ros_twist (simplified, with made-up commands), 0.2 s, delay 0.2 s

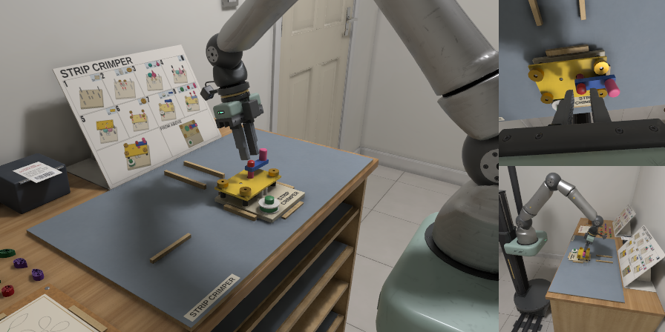R 523 -52 106, -29 -1 -96, -2 -100 2, 24. Base. Camera 23 670 486, 51 -74 -43, -82 -57 1

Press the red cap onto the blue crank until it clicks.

twist: {linear: {x: -0.046, y: -0.001, z: 0.207}, angular: {x: 0.00, y: 0.00, z: 0.00}}
gripper: {position: 0.082}
cmd_vel: {linear: {x: 0.000, y: 0.000}, angular: {z: 0.00}}
